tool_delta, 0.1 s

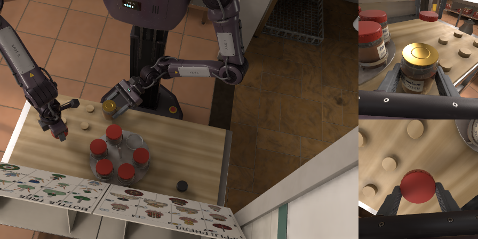R -285 1260 528, 0 100 0, 59 -1 -81, 59. L -106 1298 646, -72 34 -61, -64 1 77, 57. Base. Camera 2227, 12 90 43, 99 -13 0

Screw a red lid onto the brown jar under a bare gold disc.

R530503492500500444487 L499500500500500500487
